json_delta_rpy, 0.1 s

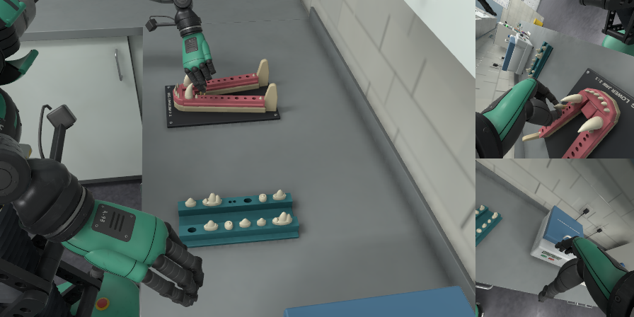R 426 -278 323, 0 0 -100, 100 0 0, 96, tips 15 -12 123, 21 106 124, 4 106 125, -13 107 122, -28 104 102. L 424 426 94, 34 2 -94, -4 100 1, 0, tips 15 -36 124, 16 -59 125, 6 -44 67, -9 -41 59, -21 -40 54. Camera 537 -549 800, -1 70 -71, 100 4 3

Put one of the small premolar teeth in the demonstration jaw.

{"left": {"position": {"x": 0.9, "y": 1.1, "z": -2.1}}}
